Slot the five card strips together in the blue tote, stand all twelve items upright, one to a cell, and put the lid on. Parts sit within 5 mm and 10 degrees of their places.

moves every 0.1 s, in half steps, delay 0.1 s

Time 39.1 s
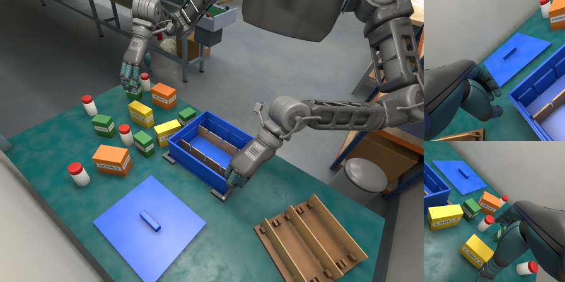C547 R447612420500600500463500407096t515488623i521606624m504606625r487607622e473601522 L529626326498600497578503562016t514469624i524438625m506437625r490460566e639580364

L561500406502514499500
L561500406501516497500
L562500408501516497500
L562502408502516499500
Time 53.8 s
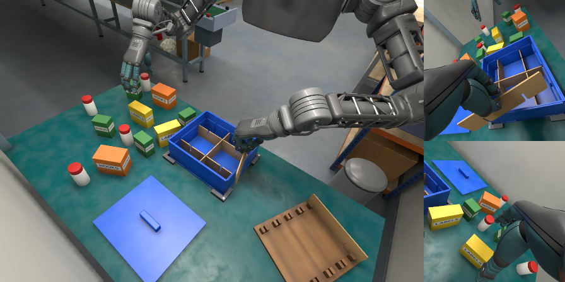C547 R447612420500600500463500407096t515488623i521606624m504606625r487607622e473602522 L529618356499600500591501459000t516460624i524447626m506447625r490458556e636577361

L478498529500512500500
L491500512501504502500
hold
L502502499500500500500
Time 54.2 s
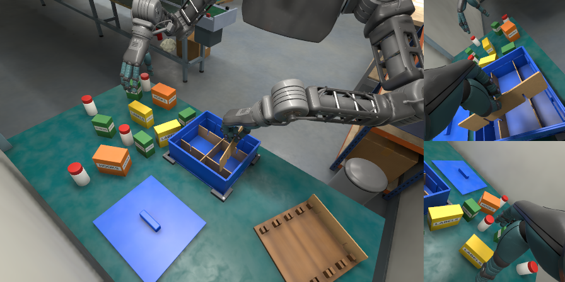C547 R447612420500600500463500407096t515488623i521606624m504606625r487607622e473602522 L525618361499600500588501452000t516460624i524447626m506447625r490458556e633577361

hold
L500500500
L500500500500500504500
L499500498501500509500t502480492i497512495r500499500
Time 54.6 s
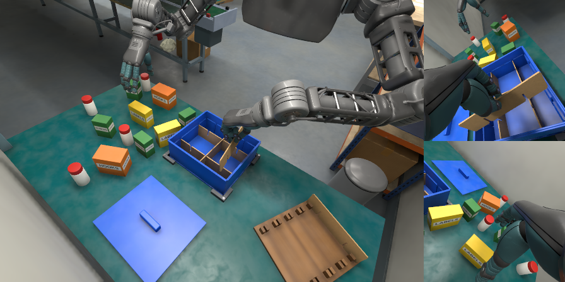C547 R447612420500600500463500407096t515488623i521606624m504606625r487607622e473602522 L525618361498600500588501452000t516460624i524447626m506447625r490458556e633577361

L502502499502500511500
L500502500503500512500
L500508500503500510500
L500516500
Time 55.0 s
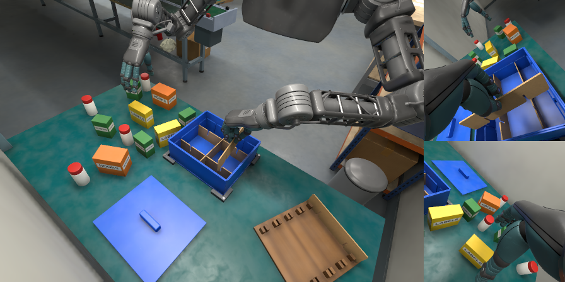C547 R447612420500600500463500407096t515488623i521606624m504606625r487607622e473602522 L524618361490599501587509452000t515460624i525448625m506447625r490457556e636579363

L500520500500504500500
L500518500500510500500
L500516500500514500500
L499514503500514500500
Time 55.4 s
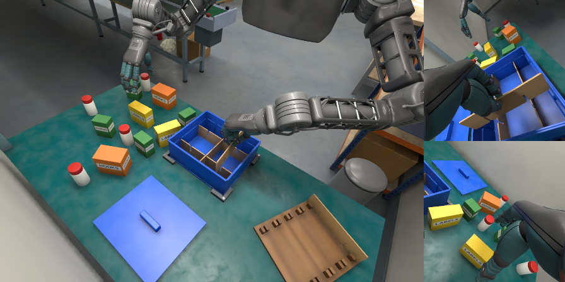C547 R447612420500600500463500407096t515488623i521606624m504606625r487607622e473602522 L524622361489599502585510448000t515460624i525448625m506447625r490457556e635581363

L500512500500512500500
L500512500500512500500
L500512500500510500500
L500510500500508500500
